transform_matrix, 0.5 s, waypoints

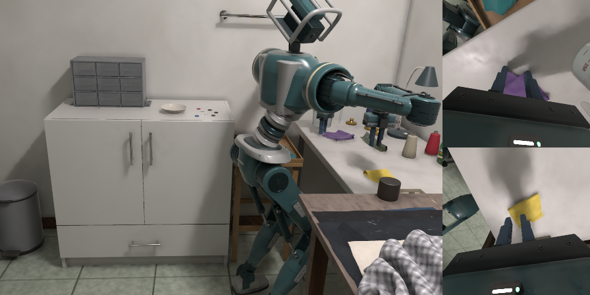R 303 -221 891, 0 -1 -100, 95 -30 0, 19. L 405 260 782, 0 0 -100, 82 57 0, 35. Base. Camera -842 -1400 1416, 36 87 -35, 93 -37 4
right matrix: 0.302 0.953 0.003 0.303 0.953 -0.302 -0.005 -0.221 -0.004 0.005 -1.000 0.891; gripper: 0.019
left matrix: -0.570 0.821 0.002 0.405 0.821 0.570 -0.002 0.260 -0.003 0.000 -1.000 0.782; gripper: 0.035
base: 0.000 0.000 0.000

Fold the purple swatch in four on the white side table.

right matrix: 0.302 0.953 0.003 0.304 0.953 -0.302 -0.006 -0.221 -0.005 0.004 -1.000 0.891
left matrix: -0.568 0.823 0.004 0.405 0.823 0.568 -0.003 0.260 -0.005 0.002 -1.000 0.772
